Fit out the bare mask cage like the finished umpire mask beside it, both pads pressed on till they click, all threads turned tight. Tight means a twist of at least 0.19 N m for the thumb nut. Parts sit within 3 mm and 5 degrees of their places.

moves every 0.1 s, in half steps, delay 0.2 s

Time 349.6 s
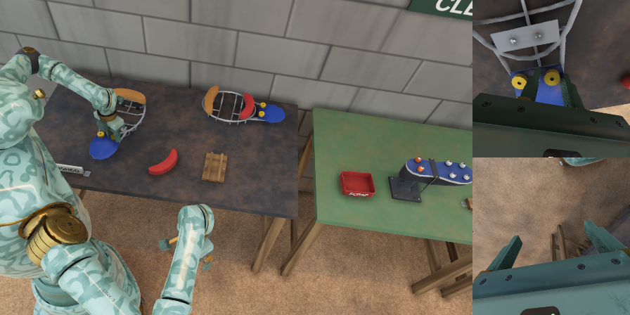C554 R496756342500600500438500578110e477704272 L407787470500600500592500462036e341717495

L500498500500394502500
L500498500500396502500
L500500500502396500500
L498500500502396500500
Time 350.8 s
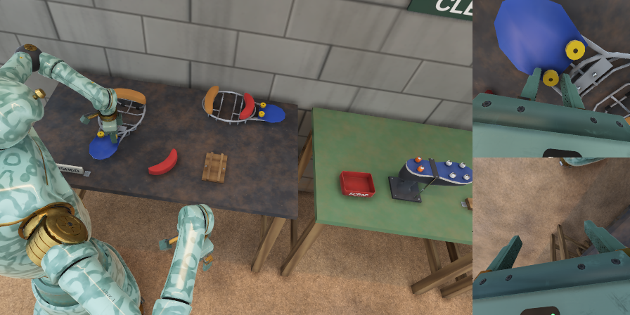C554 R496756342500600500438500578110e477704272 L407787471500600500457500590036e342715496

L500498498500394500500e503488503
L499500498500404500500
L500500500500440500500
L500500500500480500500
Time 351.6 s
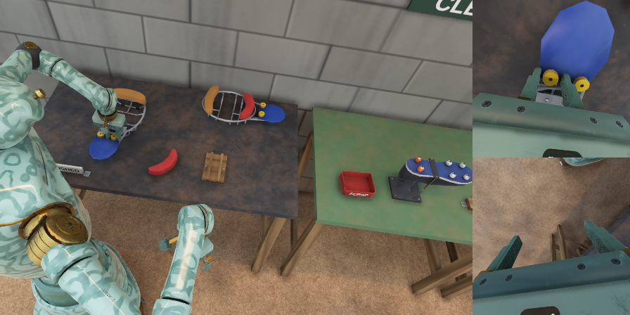C554 R496756342500600500438500578110e477704272 L407787470500600500401500514036e342713496

L500500500
hold
hold
L500500500500508500500
L500500500500546500500
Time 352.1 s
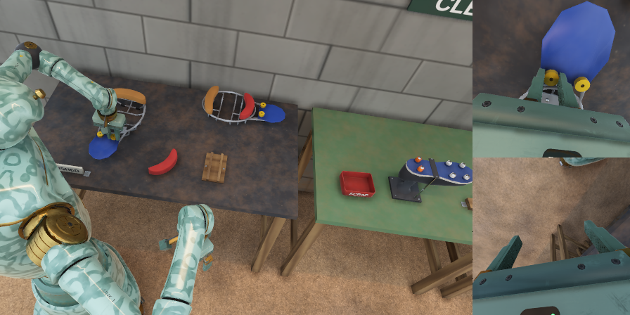C554 R496756342500600500438500578110e477704272 L407787470500600500401500514023e342713496

L500500500500584500500
L500498500500602500500
L500498500498606500500
L500498500498606500500
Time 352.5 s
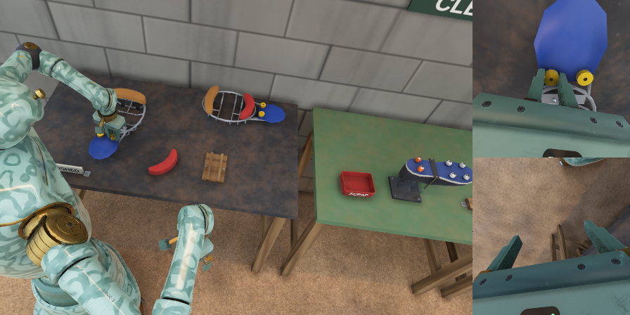C554 R496756342500600500438500578110e477704272 L407787470500600500422500563023e342714496

L498498500498606500500
L498498500498606500500
L500498500498604500500
L500498500496606499500
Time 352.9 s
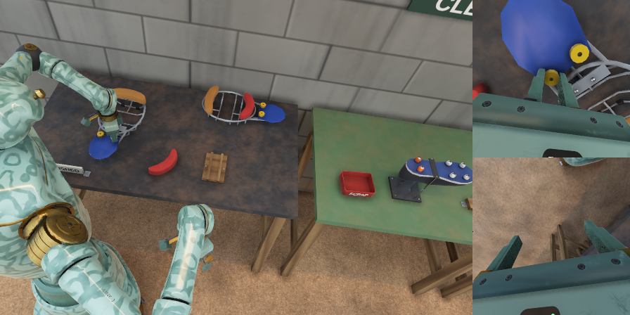C554 R496756342500600500438500578110e477704272 L407787470500600501482499598023e342715496

L500500500496606499500
L498498500498604500500
L498498500498606500500
L500498498498608500500
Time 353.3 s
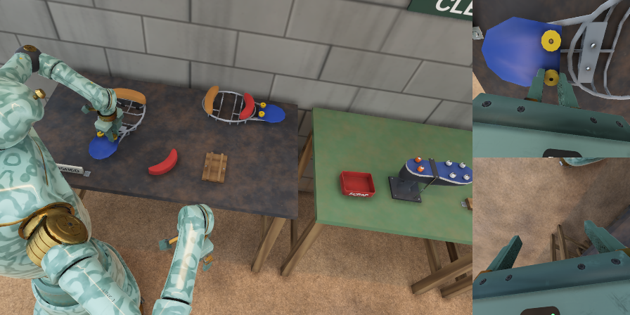C554 R496756342500600500438500578110e477704272 L407787471500600501566499575023e341716495

L500498498498606500500
L500498498498606500500
L498498500498604500500
L498498500498604501500
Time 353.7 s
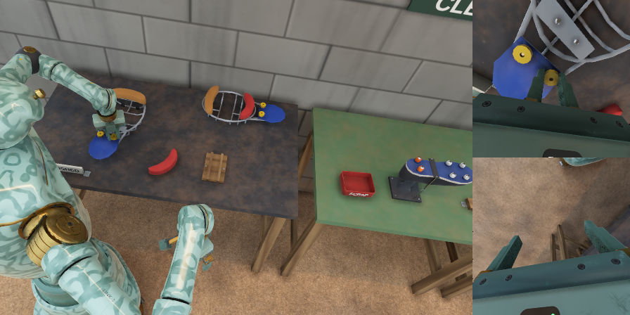C554 R496756342500600500438500578110e477704272 L407787470500600501600500503023e341718495

L500498500498604501500e502498500
L500498498498604500500
L500498500498606500500
L498498500498606500500
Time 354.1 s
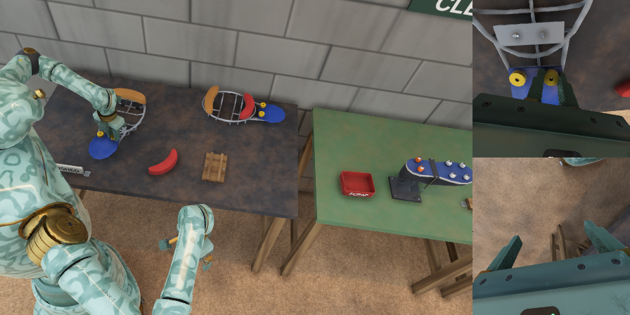C554 R496756342500600500438500578110e477704272 L407787470500600501578500438023e340718495

L498498500498606500500
L500498498498606500500
L500498498498604500500
L500498498498604500500
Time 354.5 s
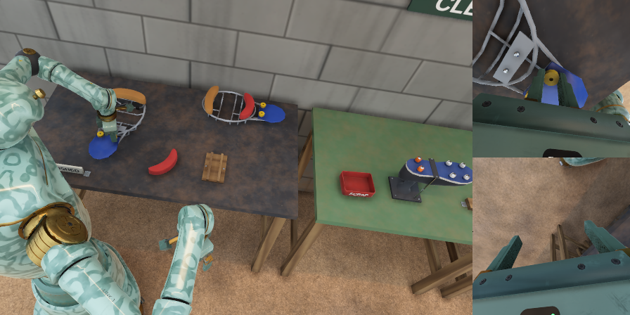C554 R496756342500600500438500578110e477704272 L407787471500600501508501400023e340719494

L499498498496598501500
L498498500498562501500
L498498500498522500500
hold
